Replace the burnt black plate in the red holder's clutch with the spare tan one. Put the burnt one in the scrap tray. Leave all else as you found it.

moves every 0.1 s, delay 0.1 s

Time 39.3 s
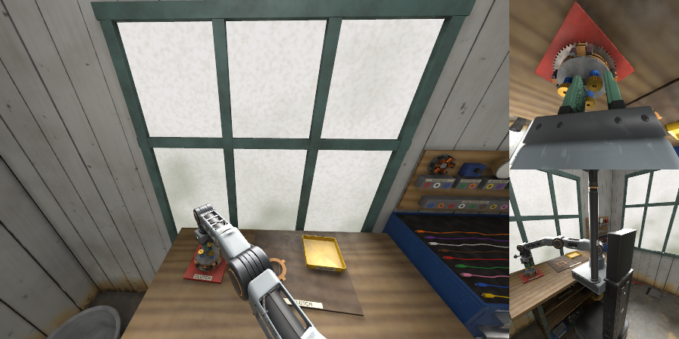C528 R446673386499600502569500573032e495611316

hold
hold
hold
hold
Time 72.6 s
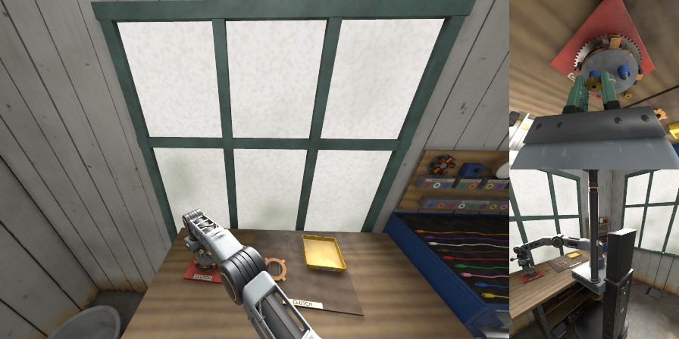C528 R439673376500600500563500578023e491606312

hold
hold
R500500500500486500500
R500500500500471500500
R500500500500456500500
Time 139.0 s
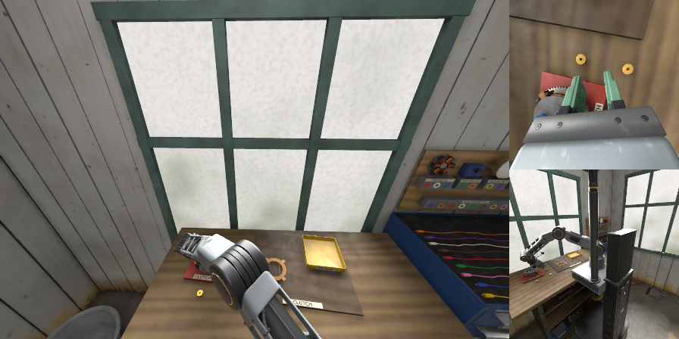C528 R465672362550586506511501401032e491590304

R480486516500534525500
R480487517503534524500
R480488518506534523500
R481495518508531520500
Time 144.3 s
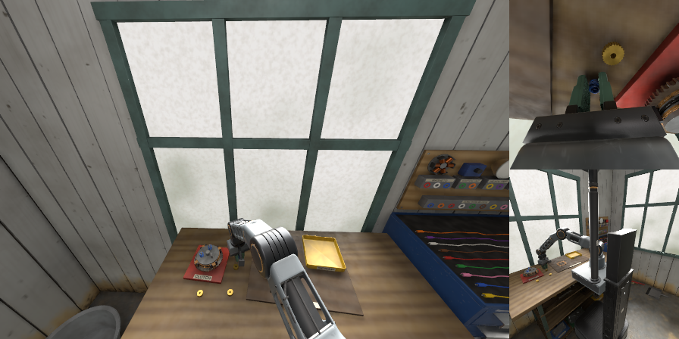C528 R480692384500600500407500462017e510595320

hold
R500501500500500500511
hold
hold
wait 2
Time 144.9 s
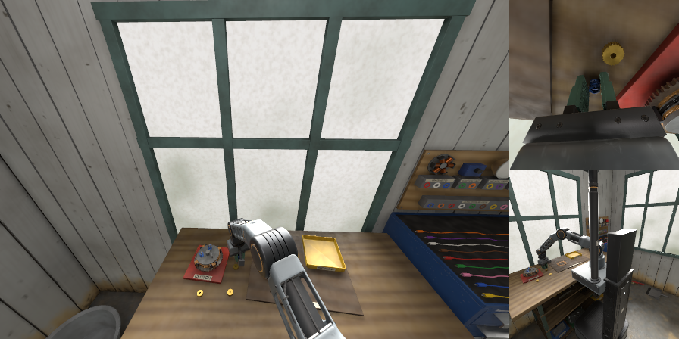C528 R480692384500600500407500462028e510595320

hold
hold
hold
R500493500
R499486500
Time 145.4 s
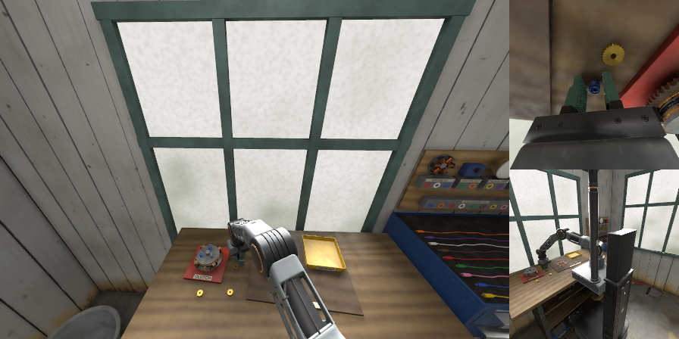C528 R480692384500600500407500462028e510595320

R493475501500503500500
R485468501500507500500
R471466502500512500500
R460469503500517500500
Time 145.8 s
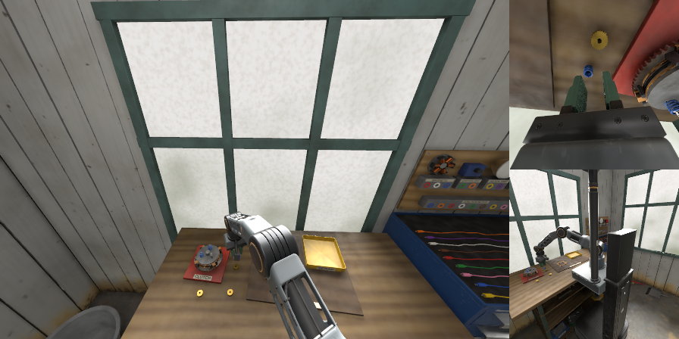C528 R474679384500600500404500471028e508591317

R454471503500520500500
R454472503500521500500
R459476503500519500500
R464482503500516501500
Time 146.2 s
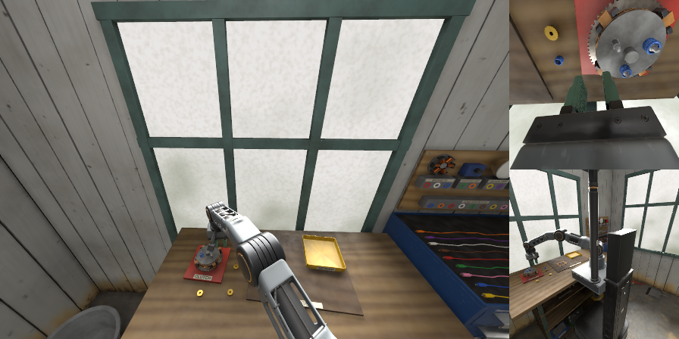C528 R457669386500600500400500497028e502596316

R473494503501512502500
R481505502502508502500
R490511501502504502500
R496512500
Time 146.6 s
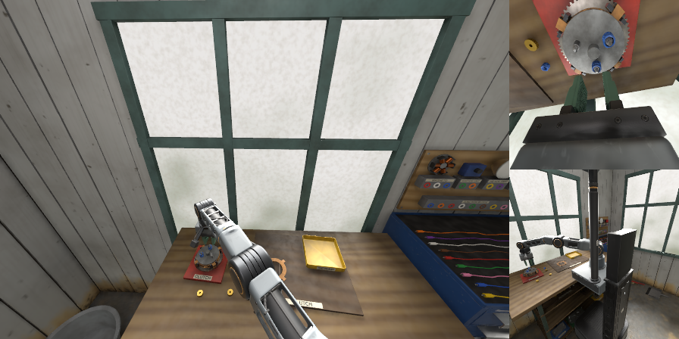C528 R447668387499600502401499513028e496609317

R500507500
hold
hold
hold
R500504500
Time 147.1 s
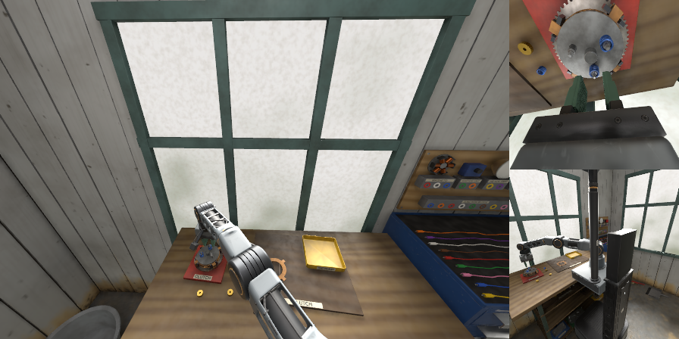C528 R446670387498600503401498513028e496610317

R500509500
R500513500
R500513500
R500512500
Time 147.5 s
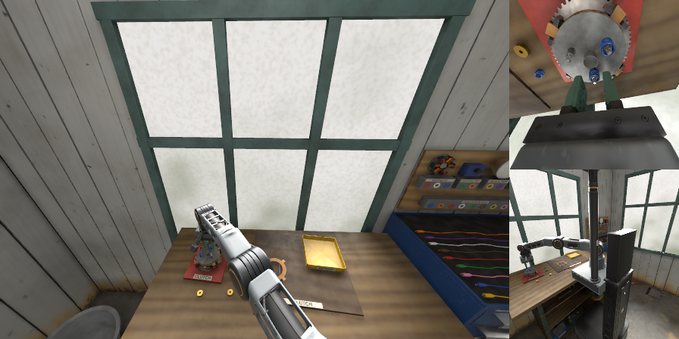C528 R446674387498600503401498513028e496612317

R500509500500501500500
hold
hold
hold
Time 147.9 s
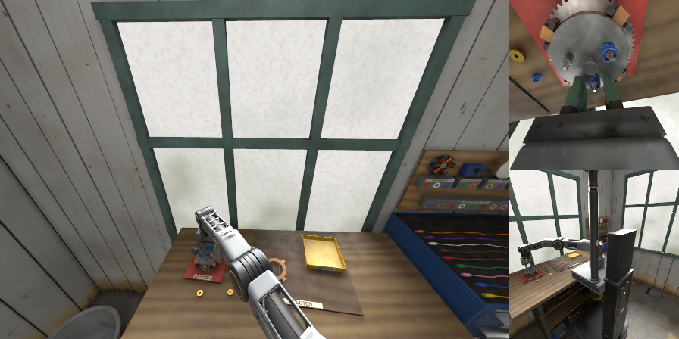C528 R446677387498600503401498514028e495614317

R500500500500500500484
hold
hold
hold
hold
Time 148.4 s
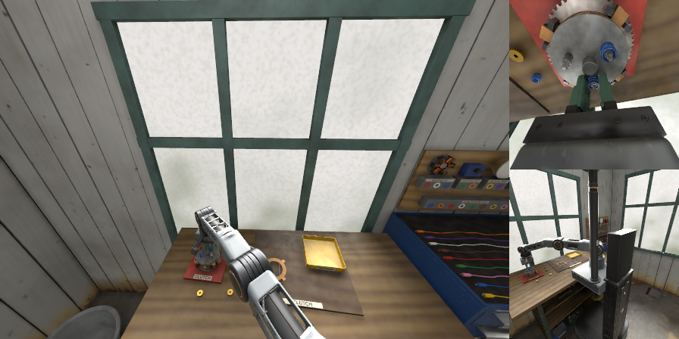C528 R446677387498600503401498514017e495614317

hold
R501500500500500500494
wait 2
R501493500
R501483500
R501469499
R501463497
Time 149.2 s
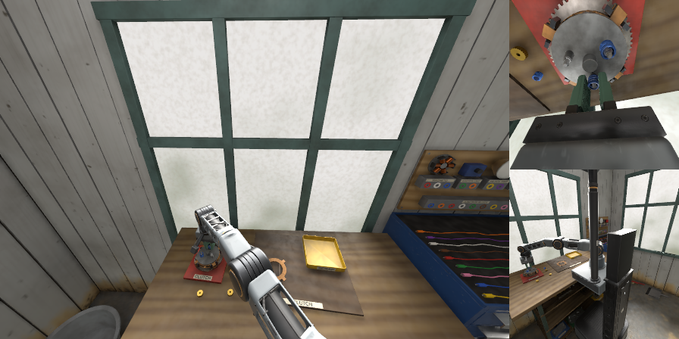C528 R446674387498600503401498514017e496612317

R502469492498502499500
R504482484497505498500
R506497476498509498500
R508507467499511499500
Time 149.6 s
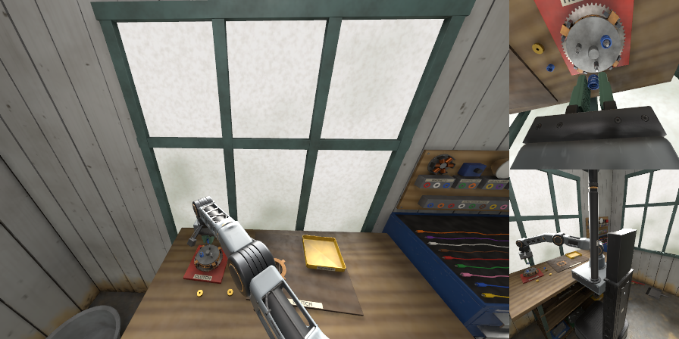C528 R447662383499600501401499517017e496602314

R511515458500513500500
R512520452500516500500
R513525448499517500500
R514530447499518500500
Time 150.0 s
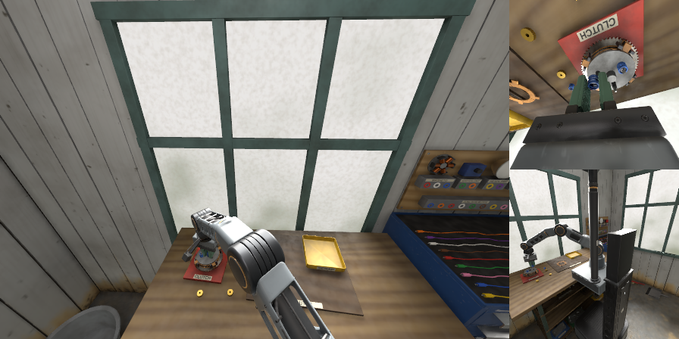C528 R451667367500600501407500536017e499583306

R514533449499517500500
R512533454499515500500
R508533468499510500500
R504530483500505500500
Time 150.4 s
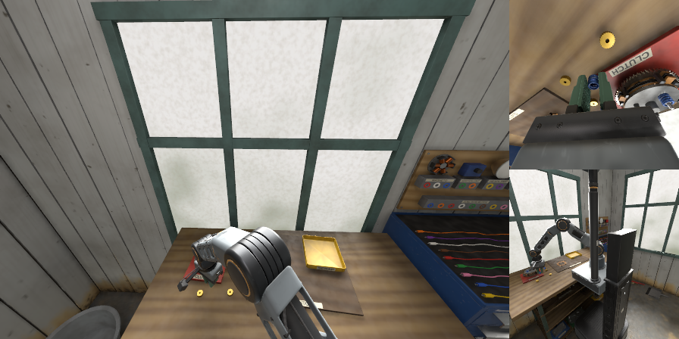C528 R456680346500600501418500557017e499575299

R502524494
R501515498
R500507500
hold
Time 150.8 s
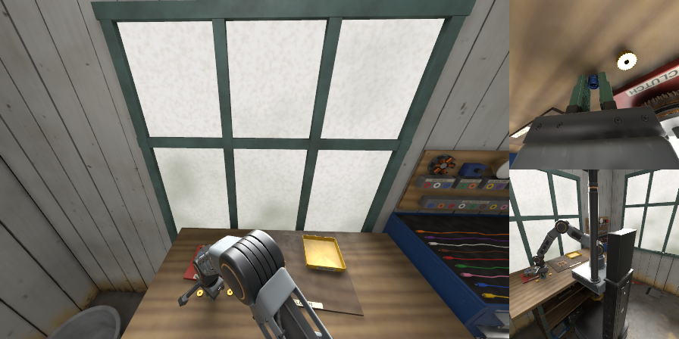C528 R457690342500600501421500561017e497578300

hold
hold
R501499500500500500511
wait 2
R500500500
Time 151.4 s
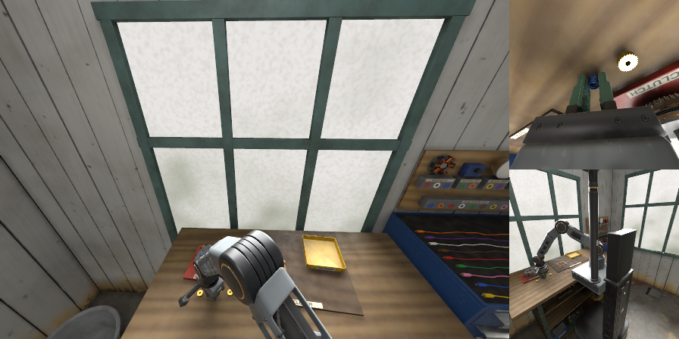C528 R457691342500600501421500561017e496578300

hold
hold
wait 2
R500493501500501500500
R499486503
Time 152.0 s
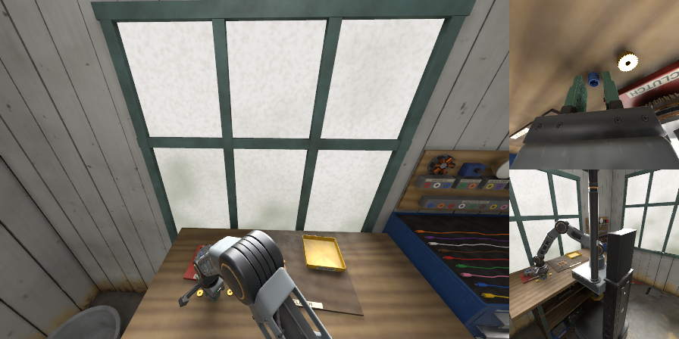C528 R457691342500600501421500561028e496578300

R494476510500504500500
R488470519500509500500
R482468531500514500500
R478471540499518500500
